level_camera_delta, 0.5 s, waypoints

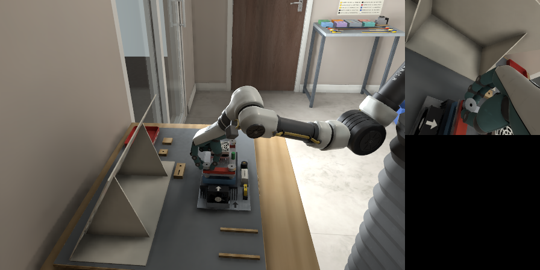R 0 513 681, 1 100 0, -96 1 27, 15, tips 17 32 124, 23 62 125, 6 62 125, -10 40 62, -21 39 56. Base. Camera 1466, -1 52 85, 100 2 0

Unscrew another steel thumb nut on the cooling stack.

R499498500499379500485t498513496i499494499m500494498r500501495l500501496 B500500500
